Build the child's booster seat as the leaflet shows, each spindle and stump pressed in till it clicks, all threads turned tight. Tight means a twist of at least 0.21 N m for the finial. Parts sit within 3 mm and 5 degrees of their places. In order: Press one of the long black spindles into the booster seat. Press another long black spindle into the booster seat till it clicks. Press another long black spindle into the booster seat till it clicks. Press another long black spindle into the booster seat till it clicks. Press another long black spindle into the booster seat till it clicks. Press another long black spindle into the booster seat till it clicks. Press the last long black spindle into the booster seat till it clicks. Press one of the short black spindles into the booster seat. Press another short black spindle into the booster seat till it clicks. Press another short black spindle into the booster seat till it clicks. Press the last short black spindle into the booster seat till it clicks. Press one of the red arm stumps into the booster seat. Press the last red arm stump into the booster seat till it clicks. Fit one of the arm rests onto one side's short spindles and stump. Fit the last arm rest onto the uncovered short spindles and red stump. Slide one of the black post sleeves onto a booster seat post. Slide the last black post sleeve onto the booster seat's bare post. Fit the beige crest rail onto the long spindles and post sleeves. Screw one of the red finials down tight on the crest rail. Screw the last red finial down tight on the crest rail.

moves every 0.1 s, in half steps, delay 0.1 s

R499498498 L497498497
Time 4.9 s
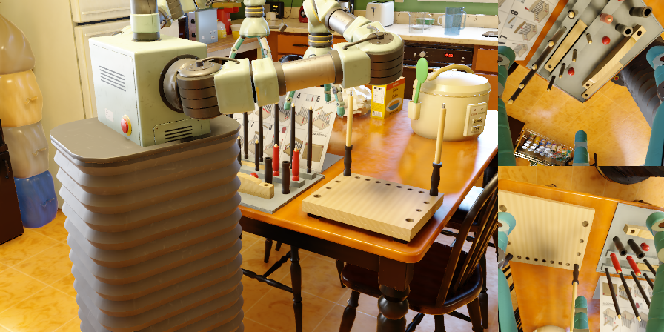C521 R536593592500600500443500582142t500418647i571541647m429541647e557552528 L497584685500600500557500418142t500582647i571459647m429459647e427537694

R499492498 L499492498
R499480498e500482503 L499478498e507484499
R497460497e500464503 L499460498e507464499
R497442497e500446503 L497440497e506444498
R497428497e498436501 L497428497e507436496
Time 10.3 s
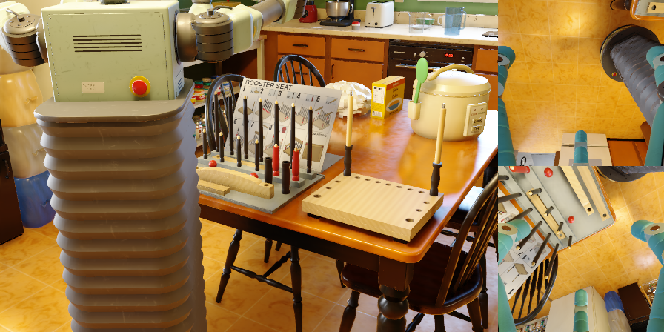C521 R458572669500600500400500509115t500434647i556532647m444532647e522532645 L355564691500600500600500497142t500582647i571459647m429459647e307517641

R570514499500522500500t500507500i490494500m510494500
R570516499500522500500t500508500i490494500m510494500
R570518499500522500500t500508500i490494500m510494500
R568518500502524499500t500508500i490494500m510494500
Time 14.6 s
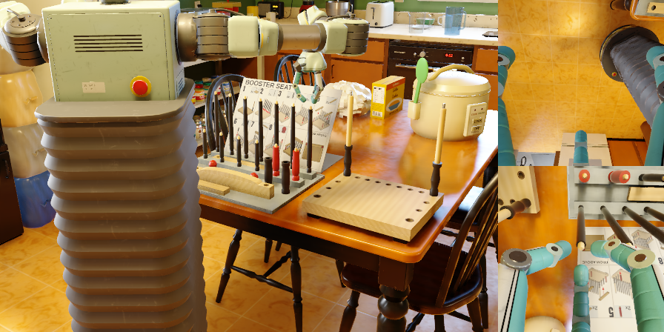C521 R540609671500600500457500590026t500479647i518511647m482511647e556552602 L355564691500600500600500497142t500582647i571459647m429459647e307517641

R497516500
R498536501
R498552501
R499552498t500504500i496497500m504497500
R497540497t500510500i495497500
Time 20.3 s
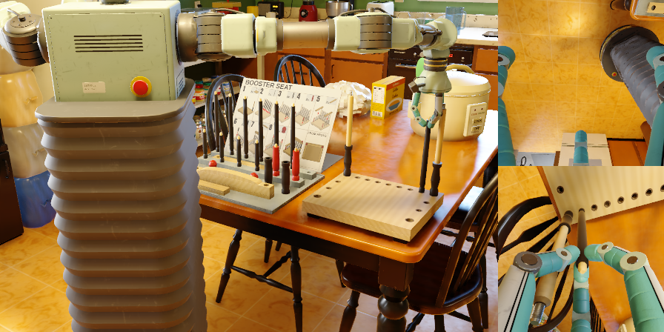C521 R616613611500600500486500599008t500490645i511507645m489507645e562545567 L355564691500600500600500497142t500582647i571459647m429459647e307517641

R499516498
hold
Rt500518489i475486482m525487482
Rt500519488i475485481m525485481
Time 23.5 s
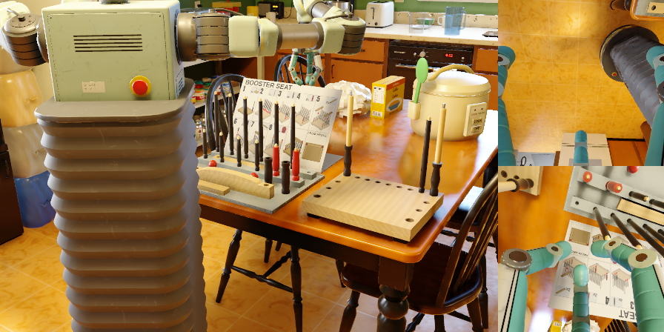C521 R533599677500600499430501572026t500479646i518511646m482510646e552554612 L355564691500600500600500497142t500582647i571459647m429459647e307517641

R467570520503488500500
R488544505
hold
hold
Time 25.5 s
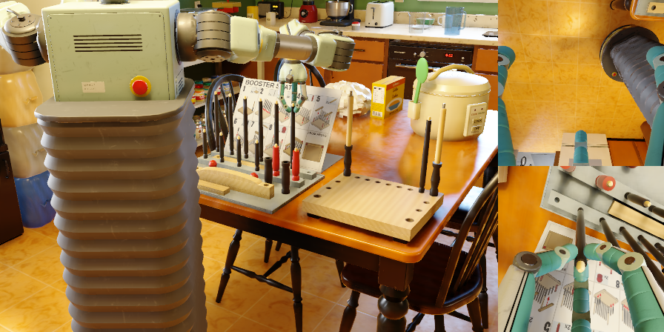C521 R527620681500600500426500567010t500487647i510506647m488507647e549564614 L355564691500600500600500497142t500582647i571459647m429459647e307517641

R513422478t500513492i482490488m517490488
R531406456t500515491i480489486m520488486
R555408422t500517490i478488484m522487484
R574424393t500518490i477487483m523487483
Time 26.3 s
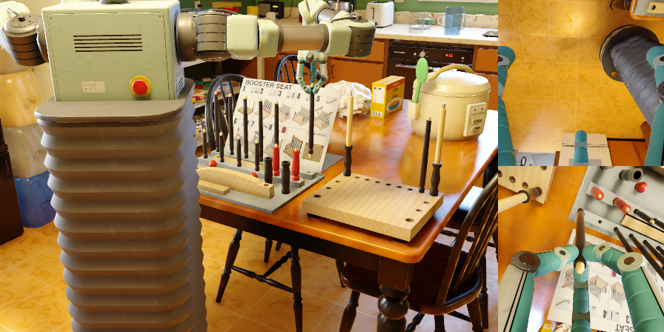C521 R544599658500600501426500567008t500488645i509505645m488507646e560549586 L355564691500600500600500497142t500582647i571459647m429459647e307517641

R607478381
R610478397
R602482438t500519489i476486481m524486482
R591492481499500498500
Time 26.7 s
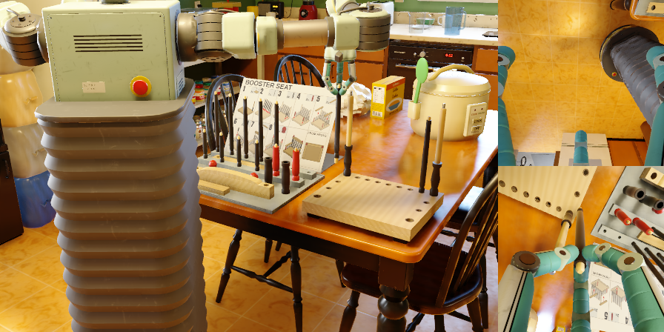C521 R560596641500600500426500567008t500488645i509505645m488507646e562543570 L355564691500600500600500497142t500582647i571459647m429459647e307517641

R569522517
R550552531
R528566526
R512562514
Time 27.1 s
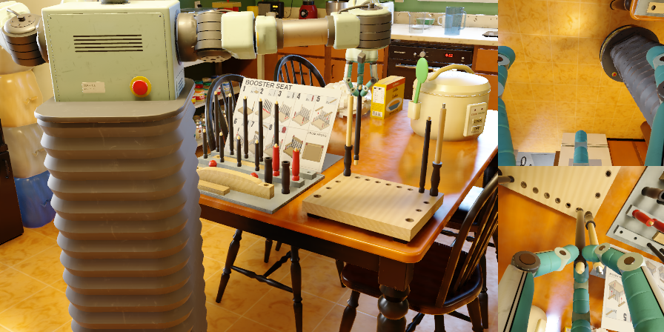C521 R573599640500600500426500567008t500488645i509505645m488507646e562543570 L355564691500600500600500497142t500582647i571459647m429459647e307517641

R501540502
hold
hold
hold
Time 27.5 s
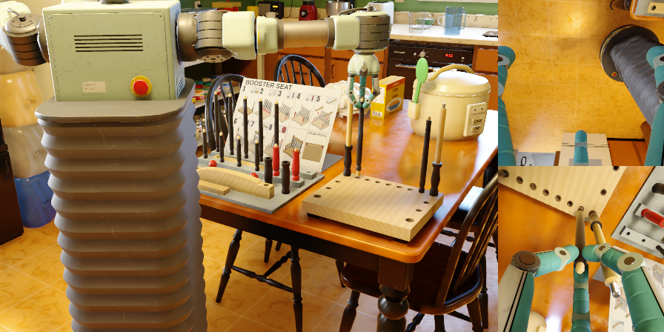C521 R575607642500600500426500567008t500488645i509505645m488507646e562545572 L356564691500600500600500497142t500582647i571459647m429459647e307517641

hold
hold
hold
hold
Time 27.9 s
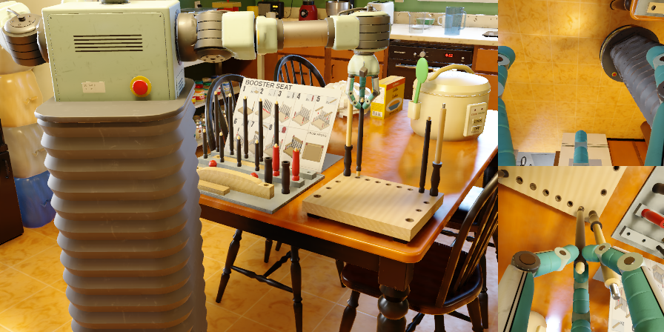C521 R575608642500600500426500567008t500488645i509505645m488507646e562545572 L355564691500600500600500497142t500582647i571459647m429459647e307517641

R496498498
R494500500
R494502500
R496504498
R497504500
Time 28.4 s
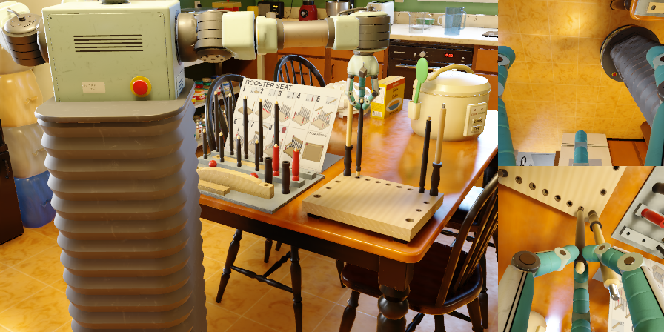C521 R575608642500600500426500567008t500488645i509505645m488507646e562545573 L355564691500600500600500497142t500582647i571459647m429459647e307517641

R499504498
R497506497
R497508497
R497510497
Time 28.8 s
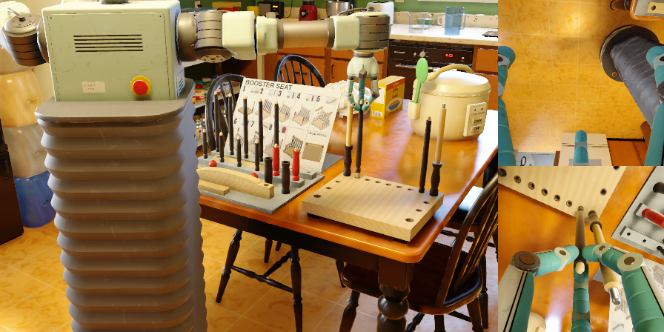C521 R575609642500600500426500567008t500488645i509505645m488507646e562545573 L356564691500600500600500497142t500582647i571459647m429459647e307517641

R497512497
R499512496
R499512496
R499510496
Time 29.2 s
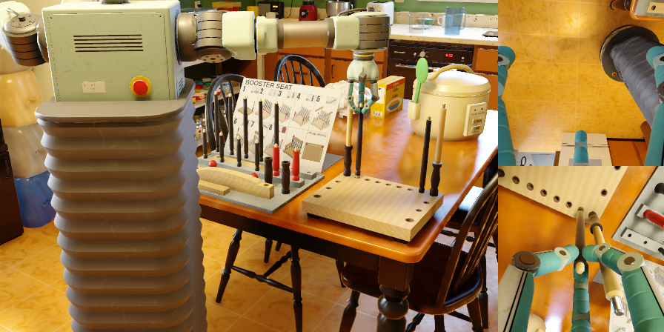C521 R575612642500600500426501567008t500488645i509505645m488507646e562545573 L355564691500600500600500497142t500582647i571459647m429459647e307517641

R499510496m524485482
R497512497
R499512498
R499518498
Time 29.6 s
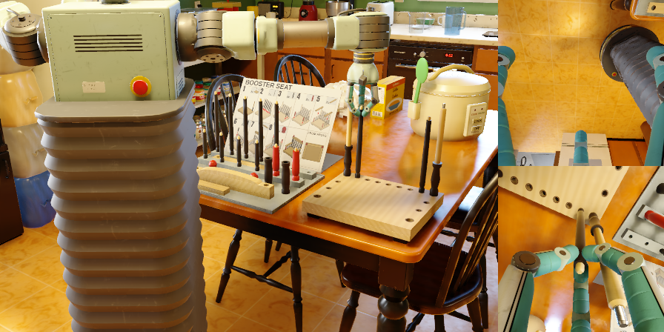C521 R575613642500600500426500567007t500488645i509505645m488507646e562545573 L355564691500600500600500497142t500582647i571459647m429459647e307517641

R499518498i476486482m525485481
hold
R499516498t500520488i474486480m526485481
hold
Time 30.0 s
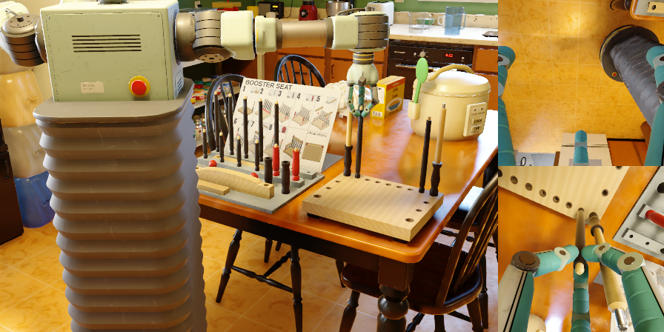C521 R575614642501600501426500567007t500488645i509505645m489506645e562545573 L355564691500600500600500497142t500582647i571459647m429459647e307517641

Rm526485480
Rt500521487
R499514498t500515492i481489487m520489487
R499506498t500504498i494497497m506496497
R499498498t500499500i501500500m499500500
R499496498t500498500i502501500m498501500
R499490498t500497500i502502500m498502500
R499470498
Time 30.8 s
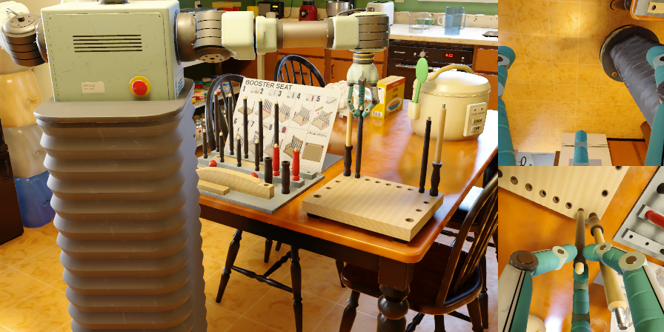C521 R575614642500600500426500567012t500486646i511505645m487507646e562546573 L355564691500600500600500497142t500582647i571459647m429459647e307517641

R497442497i501501500m499501500
R493402498500502500500
R488374502500506500500
R479364512500508500500t500499500i503501500
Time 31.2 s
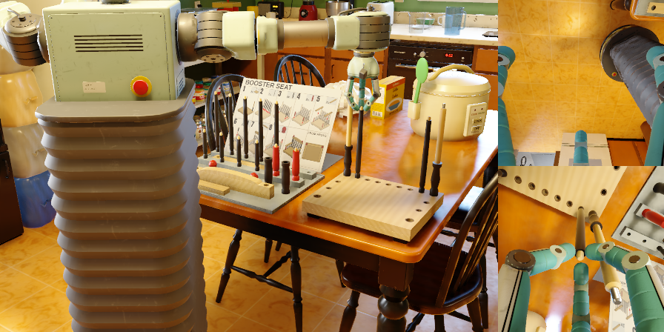C521 R575607642501600500426501567015t500484645i512507645m485509646e562545572 L356564691500600500600500497142t500582647i571459647m429459647e307517641

R464378525500508500500t500496501i505503501m497501501
R442418543500508500500t500496501i505503501
R422460560500508500500m497502501
R400502577500508500500e488522586 Le503502503
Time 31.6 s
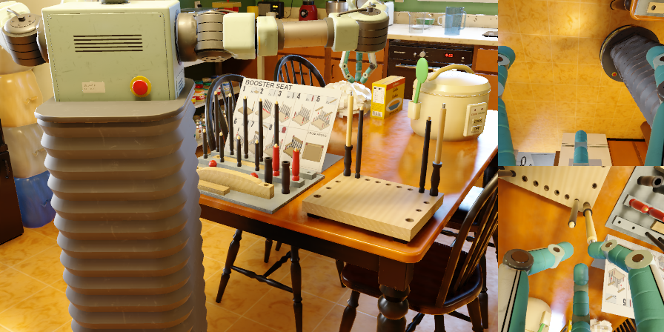C521 R570587646500600500429500570022t500481646i516509646m484509646e561545578 L355564691500600500600500497142t500582647i571459647m429459647e307517641

R385526587500508500500t500499500i501501500m499501500
R377538593500508500500
R374542596500510500500
R372544597500510500500e460532617
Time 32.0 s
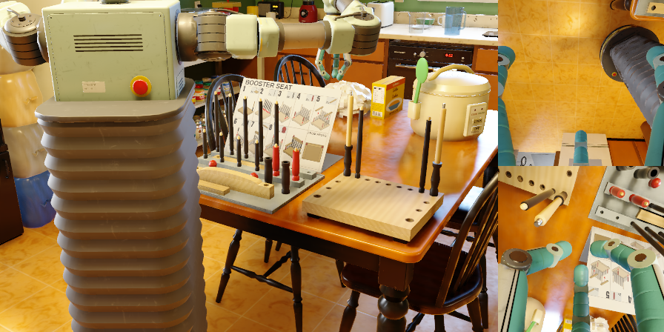C521 R551590662501600500433501574025t500479646i518510646m482511646e558551596 L355564691500600500600500497142t500582647i571459647m429459647e307517641

R372544597501510502500
R372542597501510502500
R376544594501510502500e436528617
R383550588500508500500e433528606
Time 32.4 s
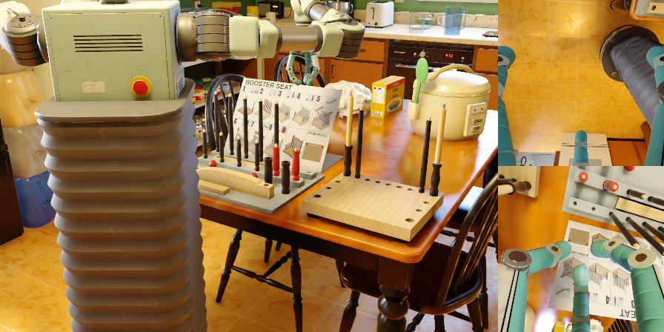C521 R530598678500600500437500578026t500479646i518510646m482511646e550556615 L355564691500600500600500497142t500582647i571459647m429459647e307517641

R400554574502508499500
R430556551
R461552525503504500500
R485536507
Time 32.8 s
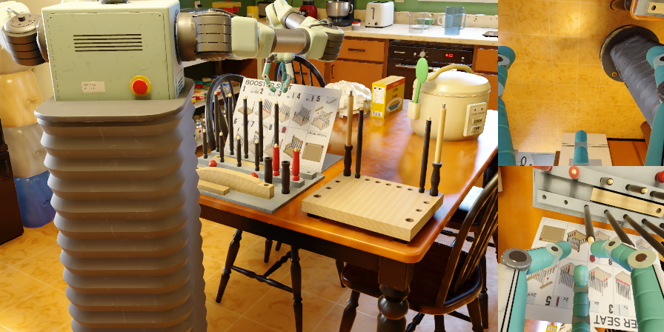C521 R516606690501600499440501580026t500479646i518510646m482511646e542559625 L355564691500600500600500497142t500582647i571459647m429459647e307517641

hold
hold
hold
hold
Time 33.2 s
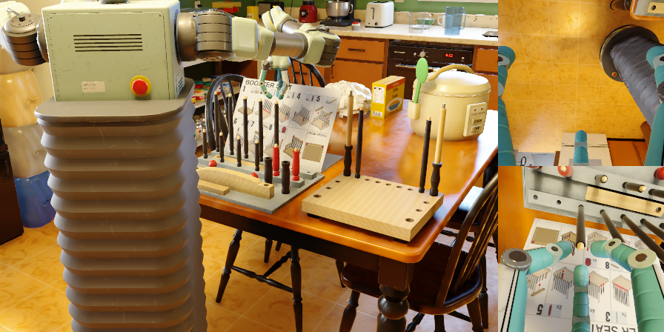C521 R514611691500600500441500581026t500479646i518510646m482511646e541562626 L355564691500600500600500497142t500582647i571459647m429459647e307517641

R499514498500498500500
R499530498
R500544497
R500546497500498500500t500504500i497498500m503498500
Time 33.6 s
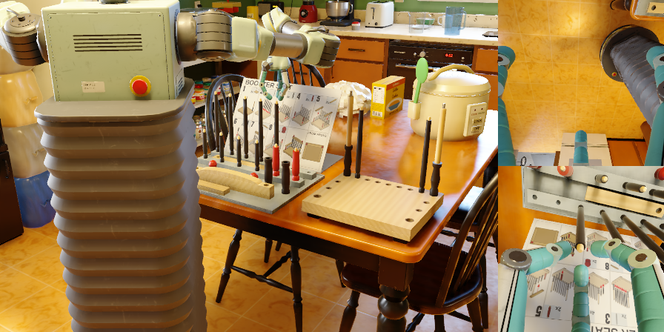C521 R514613691500600500440500580026t500479646i518510646m482511646e541564626 L355564691500600500600500497142t500582647i571459647m429459647e307517641

R500536497t500508500i494496500m506496500
R497524497t500507497i491495496m509494496
Rt500502500i498499500m502499500
Rt500503501i497499501m503498501
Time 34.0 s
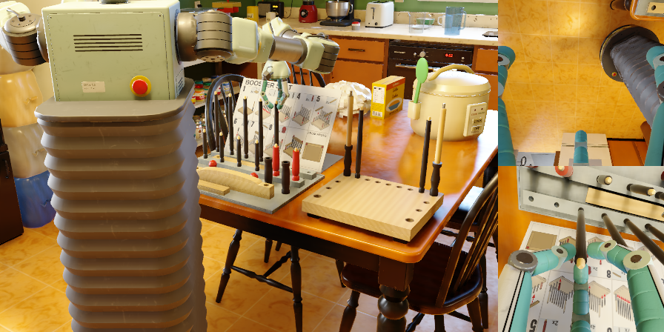C521 R514620691500600500440500580012t500486645i512507645m488507645e540568625 L355564691500600500600500497142t500582647i571459647m429459647e307517641

R500498497t500508497i490494495m510495495
R500494497t500519488i476486482m524486482
R500474497t500524483i470483473m530483473
R503450495t500521486i473485478m527485478
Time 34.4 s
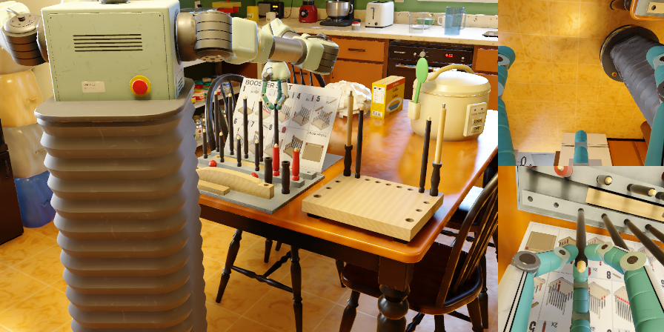C521 R514620691500600500440500580008t500488645i511506645m490505645e540567625 L355564691500600500600500497142t500582647i571459647m429459647e307517641

R521424485500502500500t500523485i471483476m529484476
R546416471500504500500t500524484i470483474m530484474
R584422450500506500500
R615438435500508500500i470482474
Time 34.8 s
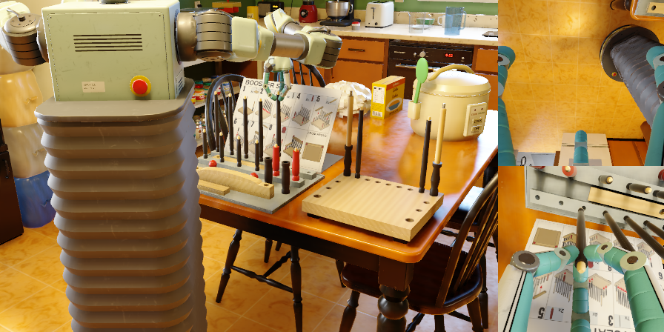C521 R517611689500600500440500580007t500489645i510506645m490505645e543562624 L355564691500600500600500497142t500582647i571459647m429459647e307517641

R636458422500510500500m530483474
R645474417500508500500
R646486416500508500500
R645492414500508500500
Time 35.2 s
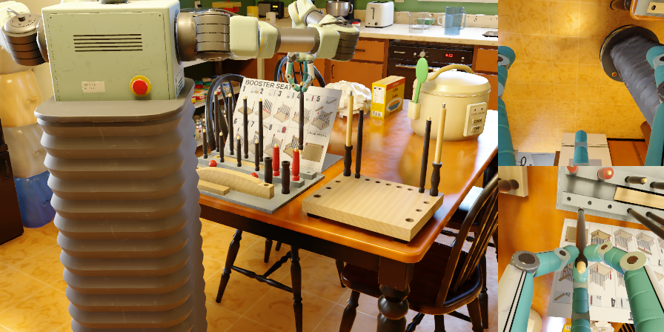C521 R540602677500600500444500583007t500489645i510506645m490505645e554555606 L355564691500600500600500497142t500582647i571459647m429459647e307517641

R644494413499510498500
R642494411499510498500
R643494409499508498500
R640494406500508500500
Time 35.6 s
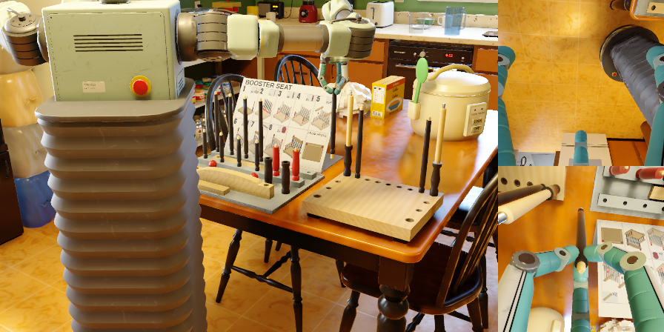C521 R561602664500600500448500586007t500489645i510506645m490505645e558552594 L356564691500600500600500497142t500582647i571459647m429459647e307517641

R637496402500508500500
R635496399502508499500
R632496396500508497500
R630496396500508497500
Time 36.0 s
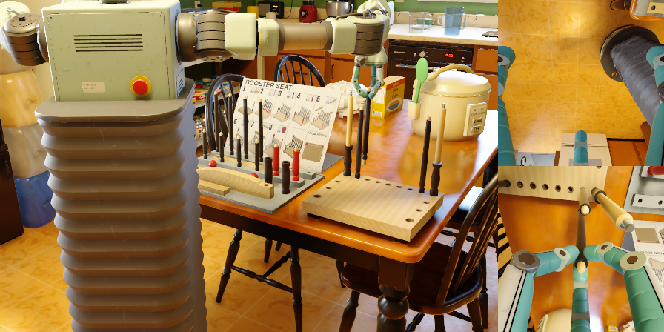C521 R585602649499600500452500588007t500489645i510506645m490505645e561548582 L356564691500600500600500497142t500582647i571459647m429459647e307517641

R614496396499508498500
R595496396500508500500
R561502396499506498500
R531508398499506498500
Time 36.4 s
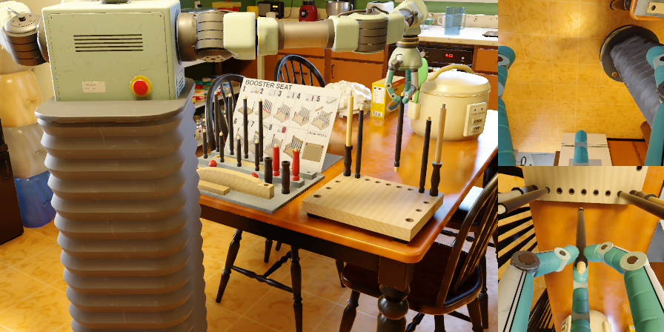C521 R605602632500600500456500590007t500489645i510506645m490505645e561546576 L356564691500600500600500497142t500582647i571459647m429459647e307517641

R510522419
R500532445502504499500
R498528473
R498516488
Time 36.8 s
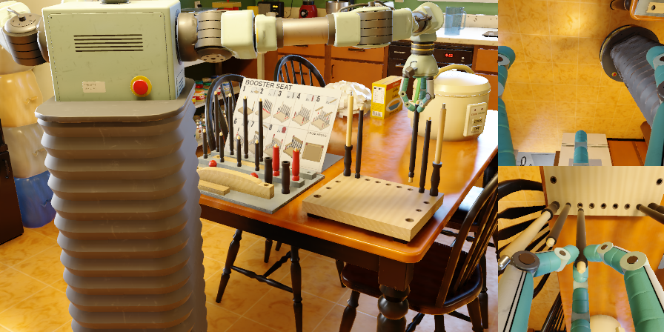C521 R609606618500600500459501591007t500489645i510506645m490505645e561541565 L355564691500600500600500497142t500582647i571459647m429459647e307517641

R497504497
hold
Rm531484474
hold
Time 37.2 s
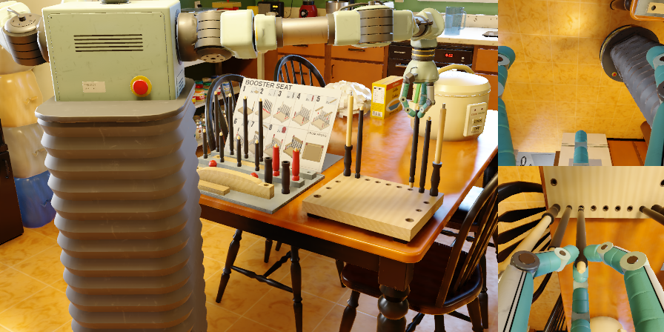C521 R609608617500600500459500591007t500489645i510506645m490505645e561541565 L356564691500600500600500497142t500582647i571459647m429459647e307517641

hold
hold
R496498498
R495500497
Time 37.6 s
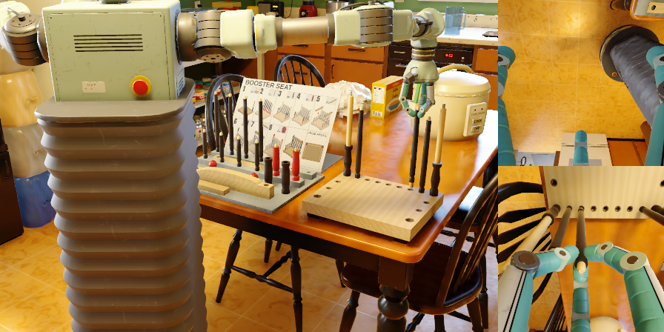C521 R609608617500600500459500591007t500489645i510506645m490505645e561541565 L355564691500600500600500497142t500582647i571459647m429459647e307517641

R495502497
R496502495
R497504497
R497504497
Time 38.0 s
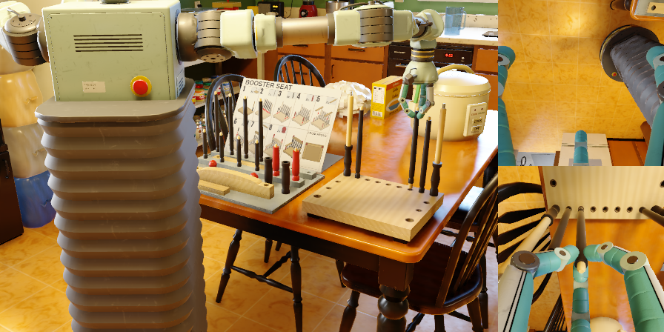C521 R609609617500600500459500591007t500489645i510506645m490505645e561541565 L356564691500600500600500497142t500582647i571459647m429459647e307517641

R496506498
R496508498
R497510500
R499512498
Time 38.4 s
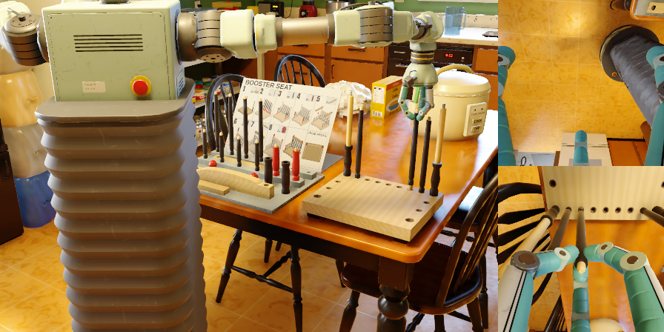C521 R609610617500600500459500591007t500489645i510506645m490505645e561541565 L356564691500600500600500497142t500582647i571459647m429459647e307517641

R500512497
R500512497
R500510497
R499512498
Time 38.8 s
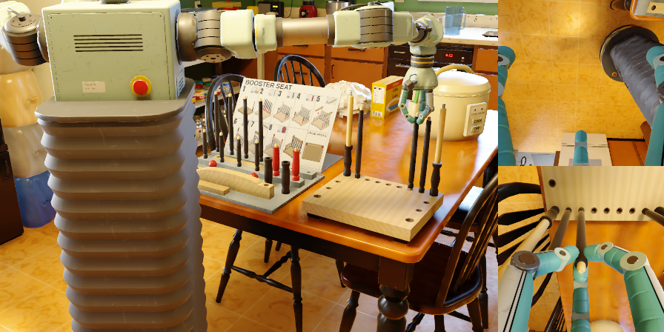C521 R609613617500600500459500591007t500489645i510506645m490505645e561542565 L356564691500600500600500497142t500582647i571459647m429459647e307517641

R497512497
R497512497
R497514497
R499516498
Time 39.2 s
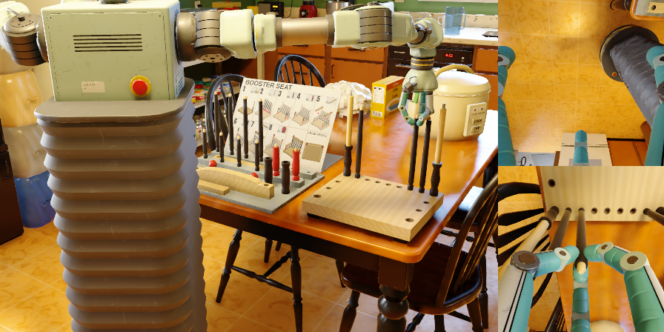C521 R609614617501600500460500591007t500489644i510506645m490505645e561542566 L355564691500600500600500497142t500582647i571459647m429459647e307517641

hold
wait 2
R499512498t500523485i471483475m529484475
R499504498t500511494i485491490m516491490
R499496498t500499500i499500500m501500500
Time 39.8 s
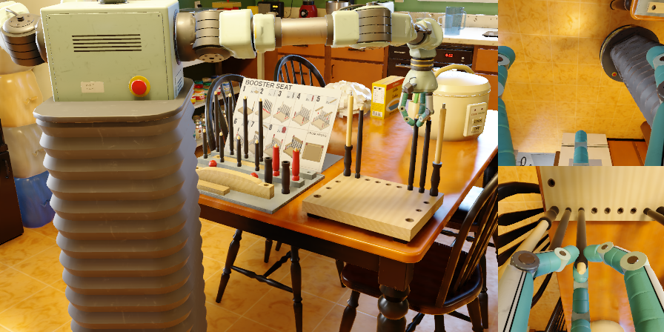C521 R609614617501600501460500591007t500489644i510506644m490505644e561542566 L355564691500600500600500497142t500582647i571459647m429459647e307517641

R499494498t500498500i501501500m499501500
R497490497t500498500i502501500m498501500
R497472497
R493444498e502500496
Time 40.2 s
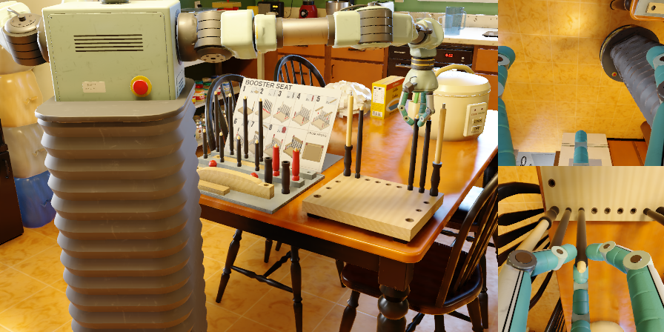C521 R610613617500600500459500591013t500486645i513508645m487507645e561542566 L356564691500600500600500497142t500582647i571459647m429459647e307517641

R485408504500498500500
R470386517500496500500
R443388541500494500500t500498501i501501501m498502501
R411404565500492500500t500495501i504502501m496503501
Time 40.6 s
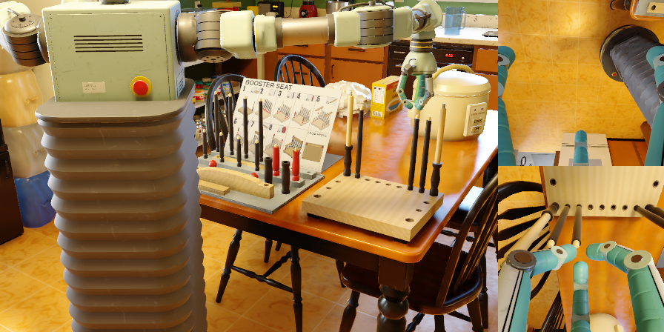C521 R607600619500600500458500591013t500486645i513508645m487507645e561541564 L355564691500600500600500497142t500582647i571459647m429459647e307517641

R383434585500492500500t500494501m495503501
R371458595500492500500t500496501i504502501
R364482599498492501500t500498501
R362496600500492503500m499501501
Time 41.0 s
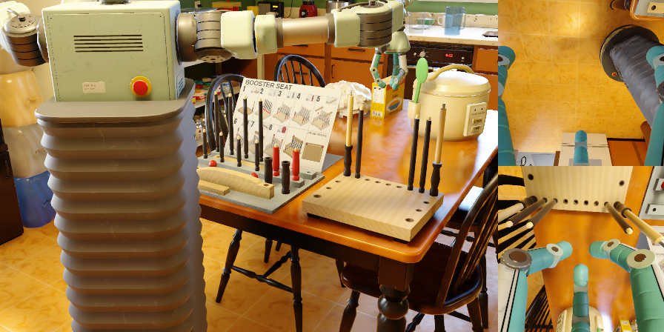C521 R589589633501600500454500589024t500480646i517510646m483510646e561541567 L355564691500600500600500497142t500582647i571459647m429459647e307517641

R362504600501490502500
R362508600501490502500
R362510600500490500500
R362510600500492500500
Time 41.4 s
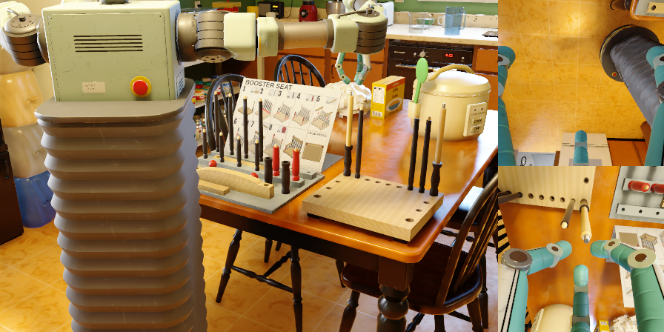C521 R564590652500600500449500586026t500479647i518510646m482511647e561548583 L356564691500600500600500497142t500582647i571459647m429459647e307517641

R362510600500492500500e473532620
R362508600501492502500e466518621
R362508600501492502500e458506621
R362508600501492502500e450502623
